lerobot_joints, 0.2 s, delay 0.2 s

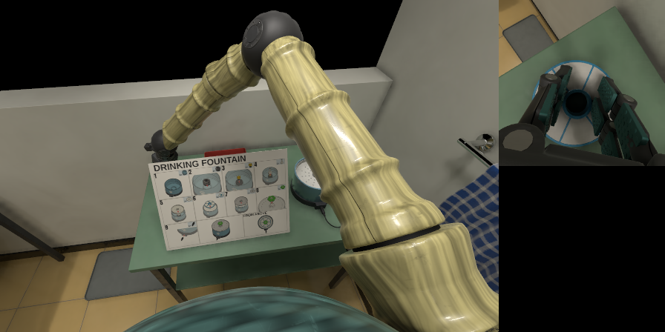R joints 110 -3 37 85 99 23 51, 835 176 839, 34 24 -91, 57 -82 0, 37. Torso joints 688. Base. Head -13 46. Camera 128 -19 1538, 67 -16 -72, -23 -97 0
{"j1.pos": 109.8, "j2.pos": -3.4, "j3.pos": 36.9, "j4.pos": 84.6, "j5.pos": 98.6, "j6.pos": 23.3, "j7.pos": 50.6, "grip.pos": 33, "t1.pos": 688.4, "forward.pos": 0.0, "left.pos": 0.0, "turn_left.pos": 0.0, "pan.pos": -13.5, "tilt.pos": 46.2}

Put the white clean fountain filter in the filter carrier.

{"j1.pos": 113.0, "j2.pos": -0.5, "j3.pos": 36.8, "j4.pos": 87.7, "j5.pos": 99.5, "j6.pos": 23.8, "j7.pos": 50.7, "grip.pos": 25, "t1.pos": 688.5, "forward.pos": 0.0, "left.pos": 0.0, "turn_left.pos": 0.0, "pan.pos": -13.4, "tilt.pos": 46.2}
